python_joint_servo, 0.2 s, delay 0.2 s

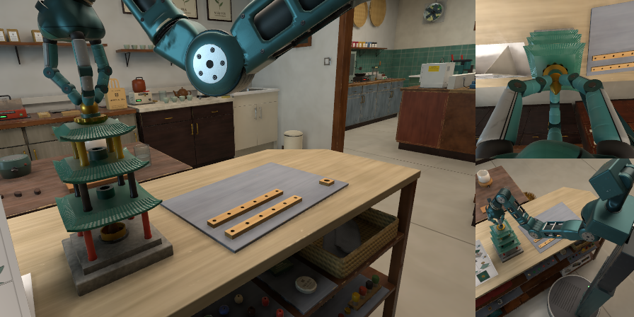R joints -5 52 91 15 -105 165, 615 73 325, 0 0 -100, -88 -48 0, 17, tips 0 -14 152, 15 9 152, -16 9 152. Torso joints 758. Base. Camera 164 429 360, 40 -87 -30, -91 -40 -4
arm.servo_j([-0.083, 0.899, 1.597, 0.270, -1.832, 2.886])
arm.gripper.move(0.017)
arm.move_thumb(0.000, -0.014, 0.152)
arm.move_index(0.015, 0.009, 0.152)
arm.move_middle(-0.016, 0.009, 0.152)
torso.move(0.758)
base.move(0.000, 0.000, 0.000)

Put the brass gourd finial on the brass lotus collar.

arm.gripper.move(0.038)
arm.move_thumb(0.000, -0.027, 0.152)
arm.move_index(0.024, 0.014, 0.152)
arm.move_middle(-0.023, 0.014, 0.152)
